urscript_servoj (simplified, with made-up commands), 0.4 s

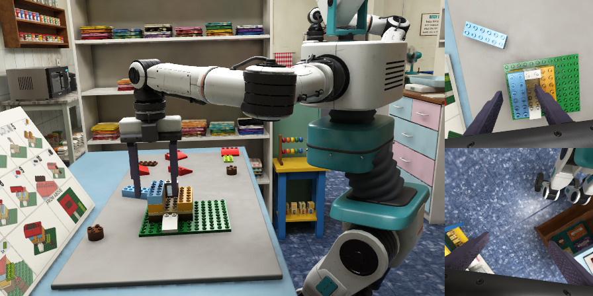R joints -7 114 30 112 -59 100 -147, 341 -377 1080, 0 0 -100, 0 100 0, 128. L joints 86 106 -82 111 -87 94 -43, 282 541 918, 0 0 -100, -73 -68 0, 71. Torso joints 322. Base. Camera -353 1082 1222, 61 -75 -25, -78 -62 -3
right: servoj([-0.1282, 1.9837, 0.5303, 1.9544, -1.0383, 1.7462, -2.5706])
right: rq_move(0)
left: servoj([1.5069, 1.8532, -1.4229, 1.9301, -1.5241, 1.6482, -0.7441])
left: rq_move(114)
set_torso([0.322])
set_base([0.000, 0.000, 0.0000])

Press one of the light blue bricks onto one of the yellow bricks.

left: servoj([1.5061, 1.8520, -1.4213, 1.9285, -1.5239, 1.6498, -0.7440])
left: rq_move(29)
set_base([0.000, 0.000, 0.0003])
